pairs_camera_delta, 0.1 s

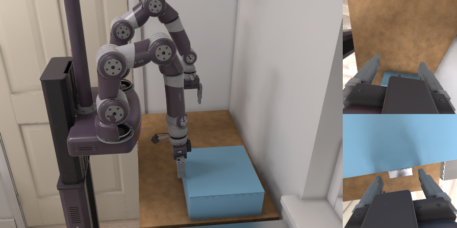R 34 209 1409, 6 87 49, 9 48 -87, 85. L 80 -60 1684, 2 87 49, 100 -6 7, 93. Base. Camera 1009, -1 -87 -49

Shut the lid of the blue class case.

R: position x=+3 y=-26 z=-15 rotation rx=+0.0 ry=+0.3 rz=+0.3 grip=+1 | L: position x=+0 y=+0 z=+0 | base forward=+0 left=+0 turn_left=+0.0
